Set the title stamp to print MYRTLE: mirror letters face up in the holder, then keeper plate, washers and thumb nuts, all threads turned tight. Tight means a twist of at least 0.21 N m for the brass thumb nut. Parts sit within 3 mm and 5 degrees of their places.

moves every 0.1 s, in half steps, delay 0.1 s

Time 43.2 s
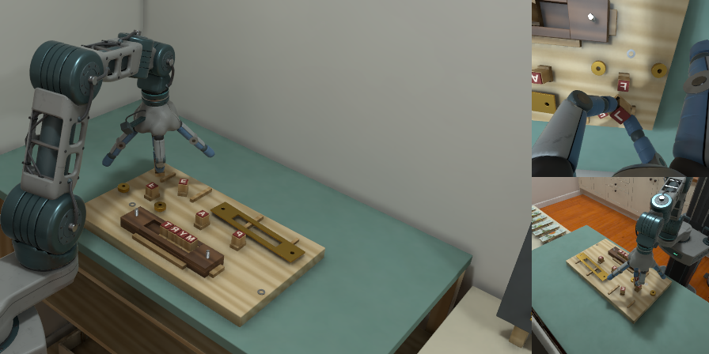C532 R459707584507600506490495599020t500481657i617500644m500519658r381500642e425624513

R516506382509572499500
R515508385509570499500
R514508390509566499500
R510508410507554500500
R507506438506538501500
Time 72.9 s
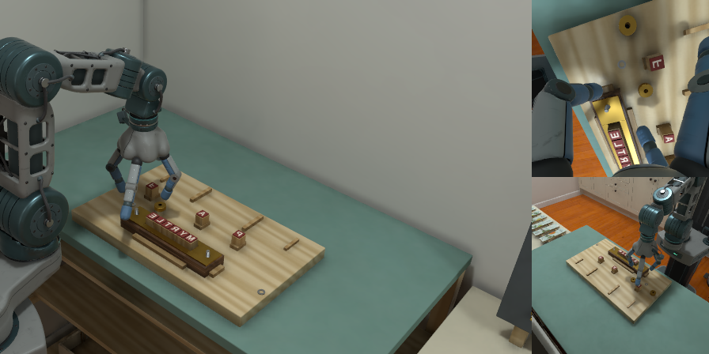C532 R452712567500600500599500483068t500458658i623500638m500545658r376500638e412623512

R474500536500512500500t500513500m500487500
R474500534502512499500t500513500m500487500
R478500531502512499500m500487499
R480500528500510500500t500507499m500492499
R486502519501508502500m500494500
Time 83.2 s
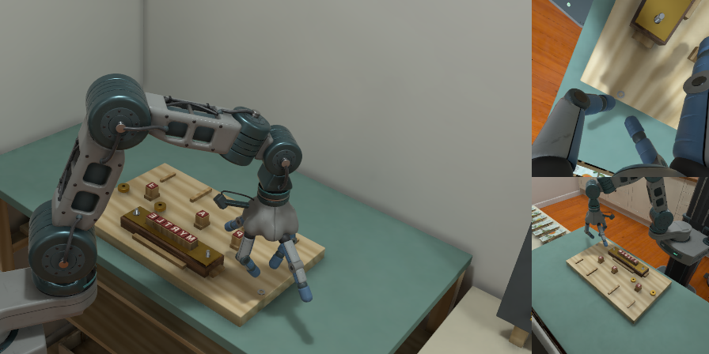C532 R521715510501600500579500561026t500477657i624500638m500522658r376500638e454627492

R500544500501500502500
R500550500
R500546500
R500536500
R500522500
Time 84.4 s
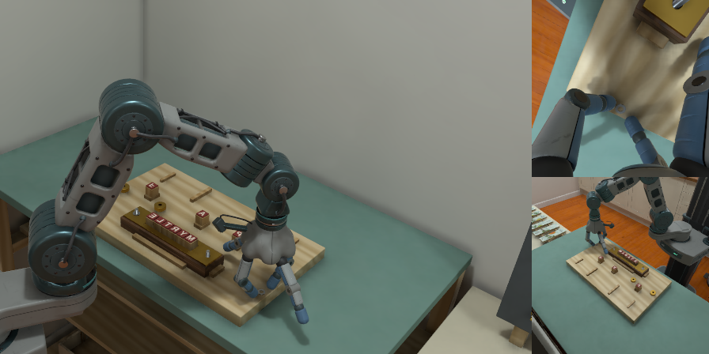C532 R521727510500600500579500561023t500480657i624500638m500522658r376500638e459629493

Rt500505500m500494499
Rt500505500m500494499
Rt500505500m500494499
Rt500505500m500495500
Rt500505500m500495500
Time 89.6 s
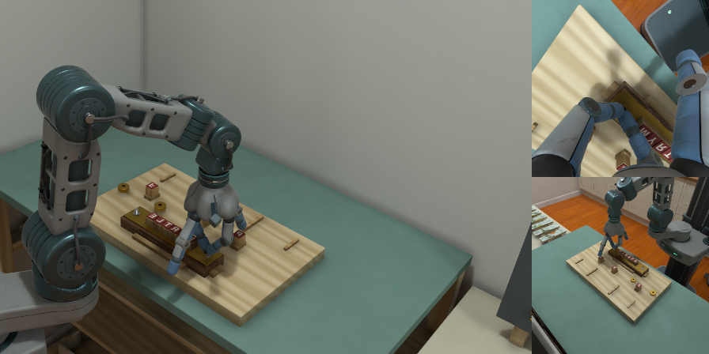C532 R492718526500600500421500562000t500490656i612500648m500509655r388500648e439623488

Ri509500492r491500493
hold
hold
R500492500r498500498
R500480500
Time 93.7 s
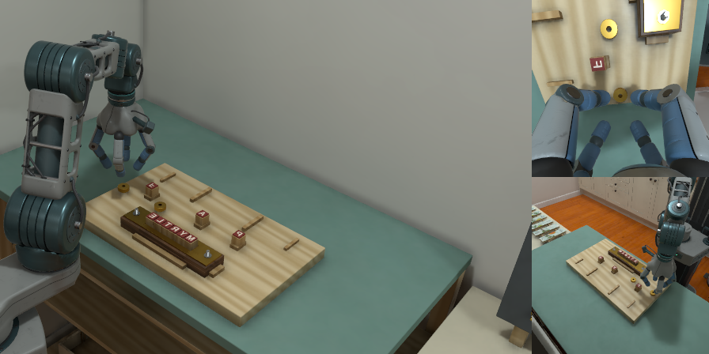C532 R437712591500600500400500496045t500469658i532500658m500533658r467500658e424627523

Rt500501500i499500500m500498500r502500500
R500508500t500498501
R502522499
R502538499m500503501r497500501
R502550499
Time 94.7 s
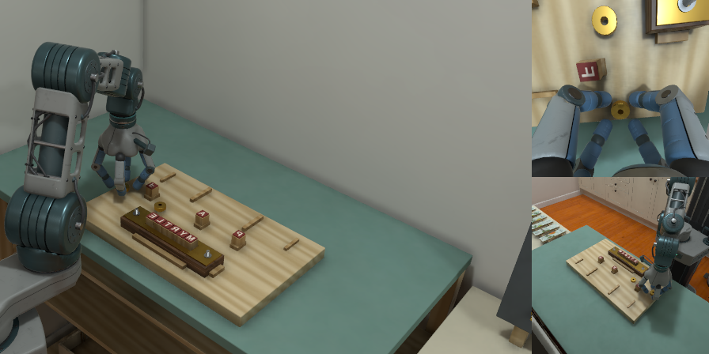C532 R437727591500600500400500496041t500470658i530500657m500530657r470500657e425629528

hold
Rt500505500i495500500m500495500r505500500
Rt500505500i495500500m500495500r505500500
Rt500505500i495500500m500495500r505500500
Rt500505500i495500500m500495500r505500500
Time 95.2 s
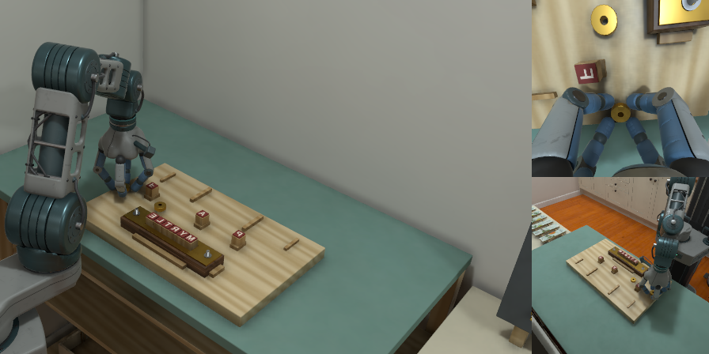C532 R438727591500600500400500496028t500477658i524500657m500524658r476500657e425629527

Rt500505500i495500500m500499500r505500500
Rt500502499i497500499m500497499r503500499
Rt500505497i492500496m500490496r509500496
Rt500509495i486500493m500484493r514500493
Rt500510495i485500492m500483492r516500492
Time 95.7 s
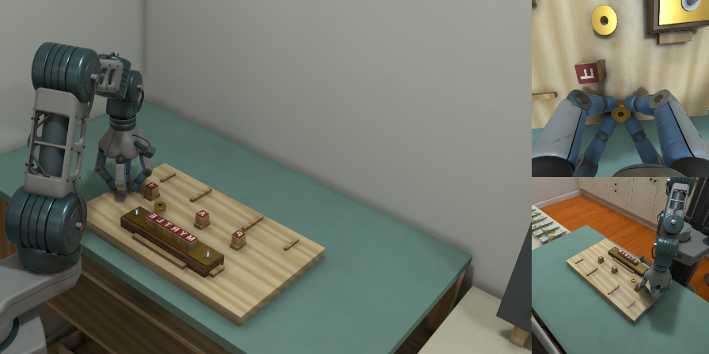C532 R438727591500600500400500496023t500480657i520500657m500522658r479500658e425629527

Rm500484492r515500492
Rt500509496
hold
hold
R501488497500498500500
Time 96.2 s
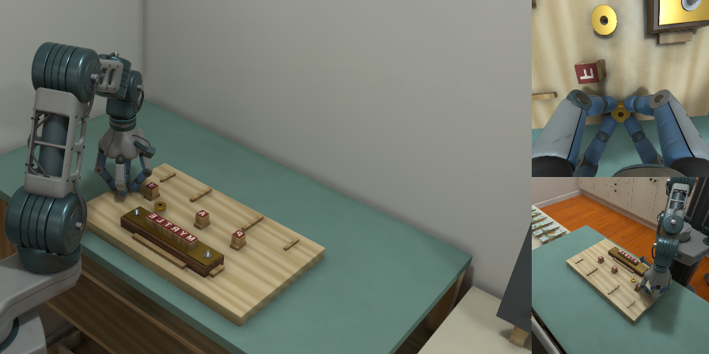C532 R438727591500600500400500496022t500480657i520500657m500521658r479500657e425629527

R503474491500494500500
R512452471500480500500
R523438447500464500500
R534444420500446500500
R542462403500436500500
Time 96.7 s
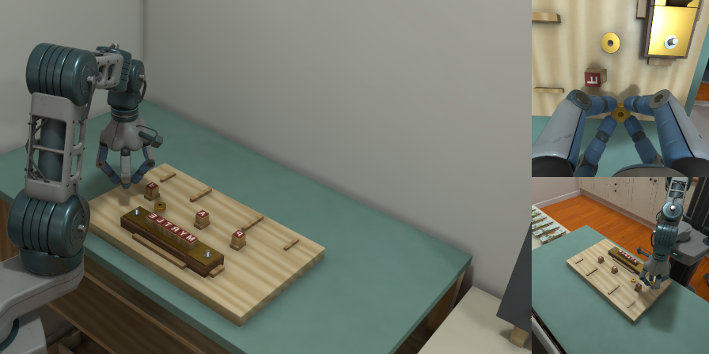C532 R442715580501600501404501471022t500480657i520500657m500521658r479500657e427625514

R544480399498434501500
R539492407498438501500
R529500431498452501500
R518500455500470500500
R508500480499486498500
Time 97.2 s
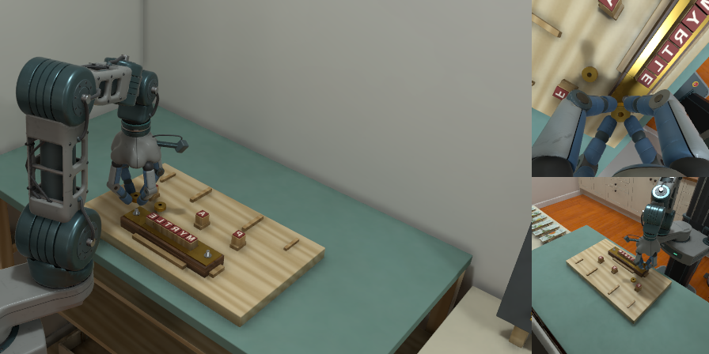C532 R450713559500600501428501430022t500480657i520500657m500521657r479500657e430623494

R503500493
R500500500498500501500
hold
hold
hold
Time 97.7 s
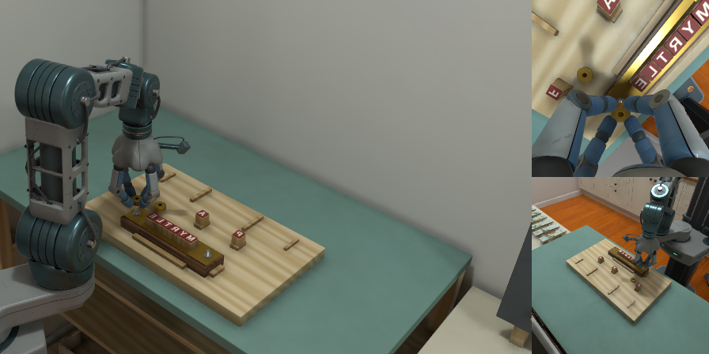C532 R451713558500600501429500429022t500480657i520500657m500521657r479500657e430623494

R501506502
R501510502
R500512500
R499510498
R499508498
R500508500
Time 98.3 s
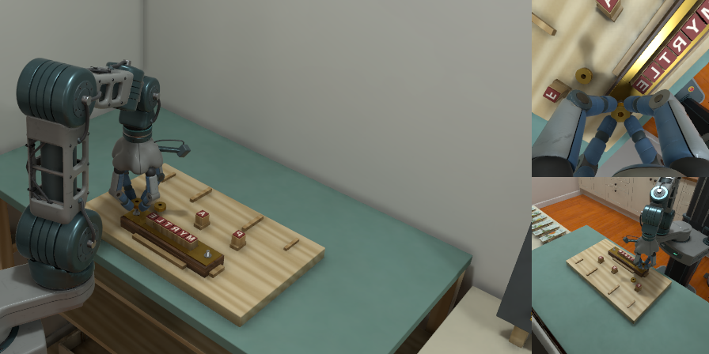C532 R451716558500600500429500429022t500480657i520500657m500521657r479500657e430623495

R500512500
R500514500
hold
hold
R502500499
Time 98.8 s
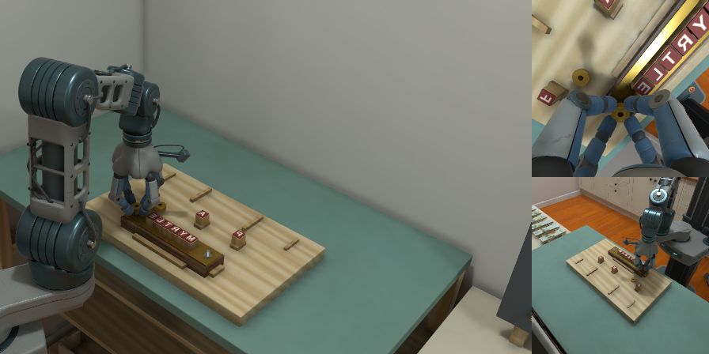C532 R451718558500600500429500429022t500480657i520500657m500521657r479500657e431623496

hold
hold
R500500500499526498500
R500500500499554498500
R500500500500584500500
R503500501500604500500
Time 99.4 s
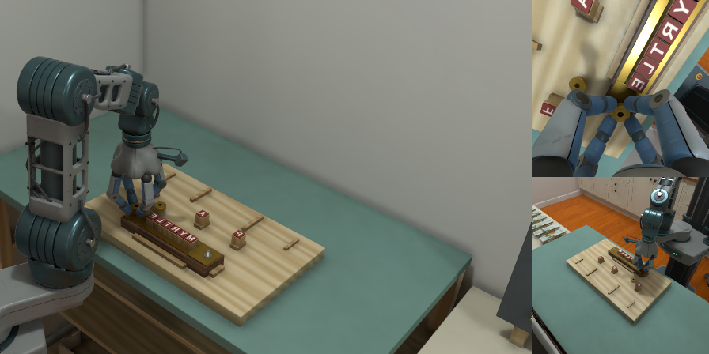C532 R451718558500600500409500458022t500480657i520500657m500521657r479500657e429623496

R501500502500614500500e478498510
R501498502500616500500
R500498500500616500500
R500500500500616500500
R501500502500616500500
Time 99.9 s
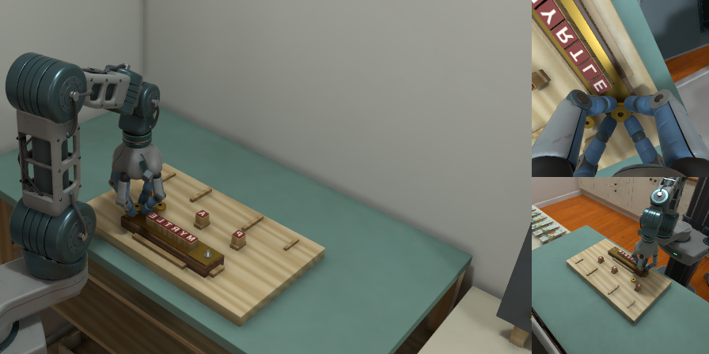C532 R451718558500600500419500558022t500480657i520500657m500521657r479500657e424622498

R501498502500616500500
R501498502500616500500
R501498502500616500500
R501498502500616500500
R503498501500616500500
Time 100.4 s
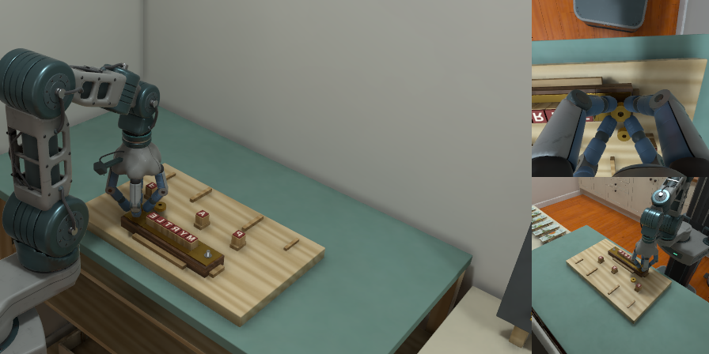C532 R451718558500600500511500599022t500480657i520500657m500521657r479500657e419622501

R503498501500616500500
R503498501500616500500
R503498501500616500500
R503498501500616500500
R503498501500616500500t500508496i486501493m500484492r514501494
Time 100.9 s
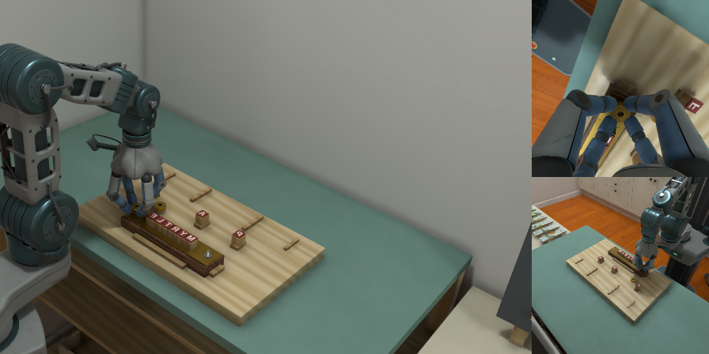C532 R450718558500600500592500539022t500480657i520500657m500521657r479500657e413622505

R503498501500616500500
R503498501499616498500
R503498501499616498500
R503498501502616499500
R502498499502616499500
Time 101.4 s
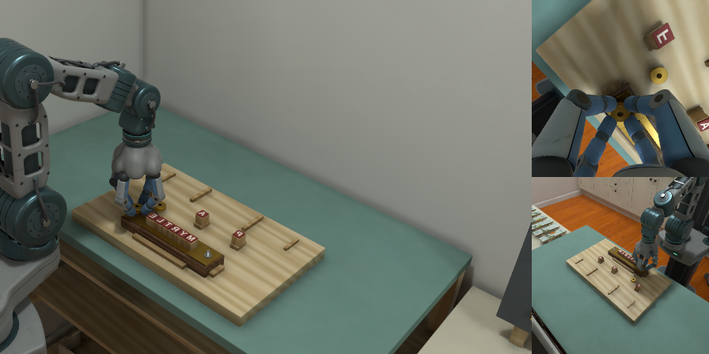C532 R451718559500600500579500438022t500480657i520500657m500521657r479500657e408622509

R502498499500616500500
R502498499500612500500t500507497i490500495m500488494r511500495
R502498499499596498500t500502499i496500498m500496498r504500498
R502498499499572498500t500499500i501500500m500501500r499500500
R502498499500540500500t500497500i503500500m500503500r497500500
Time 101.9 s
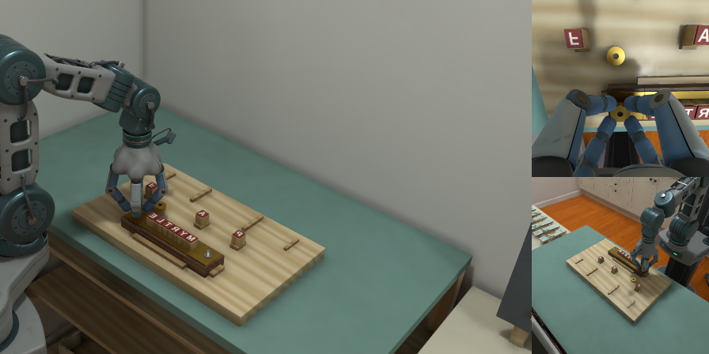C532 R451718559500600500500500400024t500479657i521500657m500522657r478500658e405623512

Rt500496500i504500500m500503500r497500500
Ri503500500
Rt500499500
Rr499500500
R500500500500486500500t500499500i501500500m500501500
R500498500500460500500
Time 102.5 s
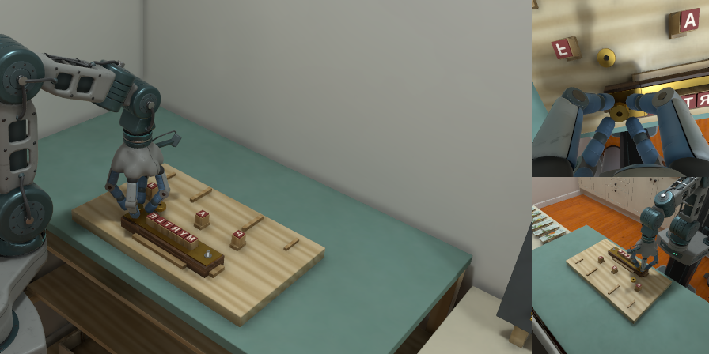C532 R451718558500600500495500400031t500475657i525500657m500525657r475500658e405623512

R500496500500430500500
R500494500500402500500
R500496500500386500500
R500498500500382500500
R500500500500380500500
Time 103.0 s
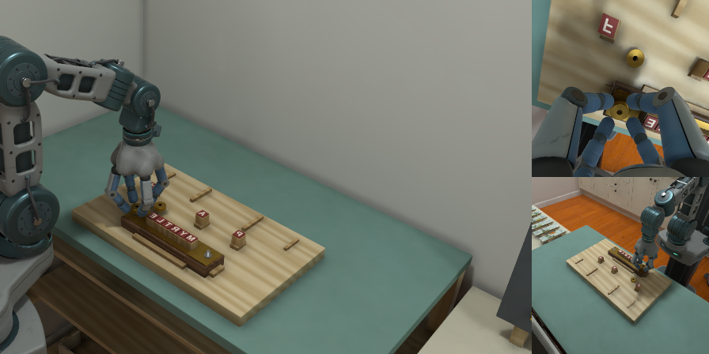C532 R451717558500600500567500426032t500474657i525500657m500526657r474500658e407622509

R500500500500380500500
R500500500500380500500
R500500500500382500500
R500500500500382500500
R500500500498380501500
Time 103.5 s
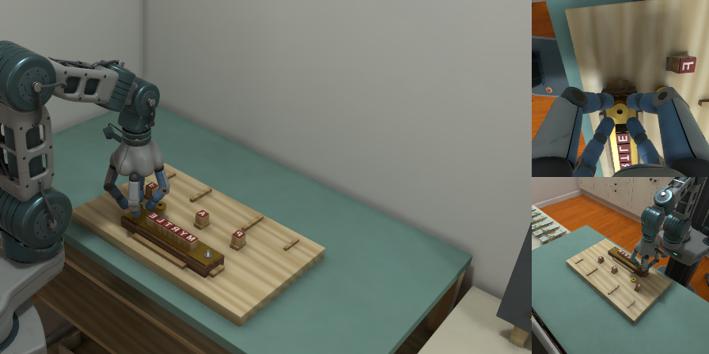C532 R451717559501600500597499526032t500474657i525500657m500526657r474500658e412622505

R502500499498380501500
R500500500500382500500
R500498500500382500500
R500500500500380500500
R500500500498380501500
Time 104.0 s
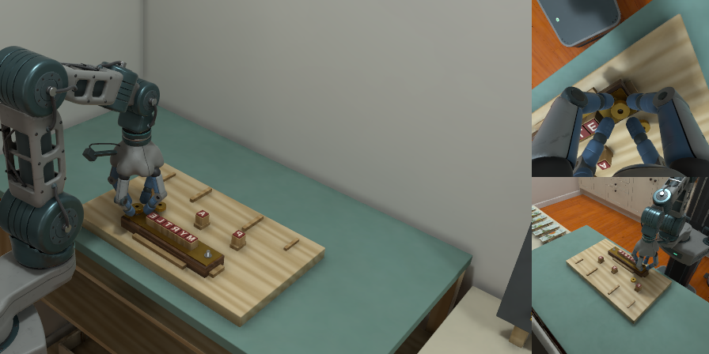C532 R451717558501600500522500598032t500474657i525500657m500526657r474500658e418622501

R500500500500382500500
R500500500500382500500
R502500499500380500500
R500500500500380500500
R500502500500382500500
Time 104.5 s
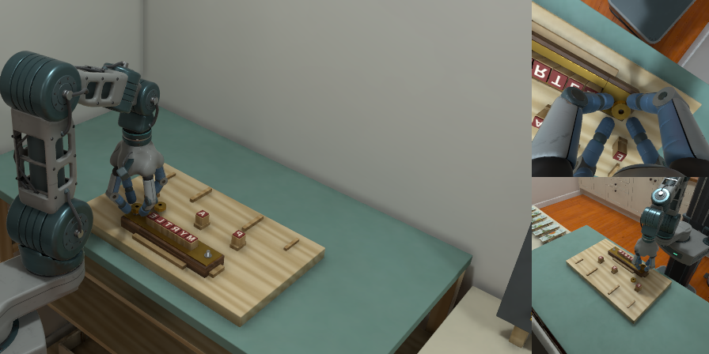C532 R451717558500600500423500564032t500474657i525500657m500526657r474500658e424622498

R500504500500382500500
R500504500500382500500
R500504500500380500500
R500502500500380500500
R500500500500392500500t500504500i496500500m500495500r506500500
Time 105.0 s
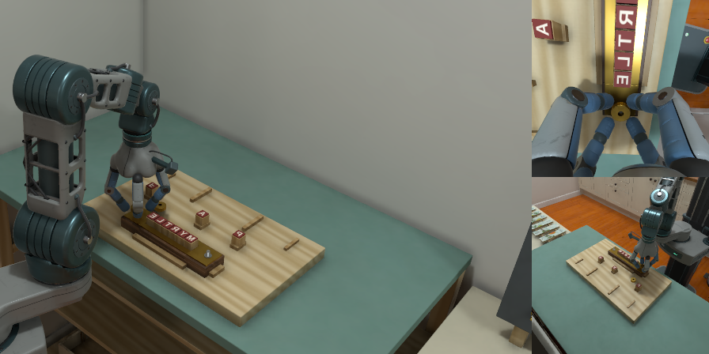C532 R451718559500600500408500461032t500474657i525500657m500526657r474500658e429623497

R500500500500414500500
Rt500505500i496500500m500495500r506500500
R502500499500516500500t500505500i496500500m500500499r501500499
R502500499500566500500t500502500i501500500m500500499r500500499
R502500499500600500500t500503498i495500497m500492496r509500496
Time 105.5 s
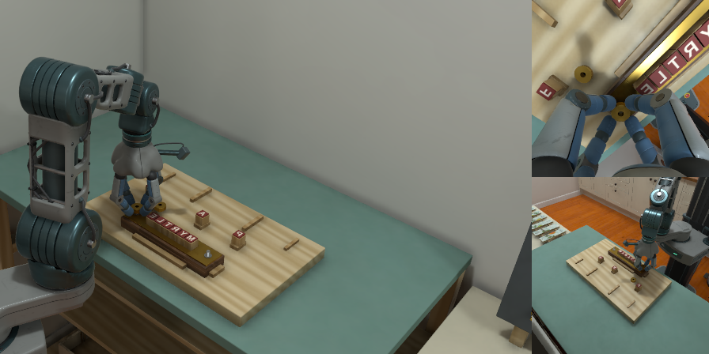C532 R451718559500600500428500431025t500479658i522500658m500523658r477500658e430623497

R500500500502616499500t500506496i490500495m500485494r515500493
R500500500502620499500t500509495i485500493m500482492r519500492
R500500500500620500500t500508496r517500492
R500498500500622500500m500484493e476500511
R500498500500622500500
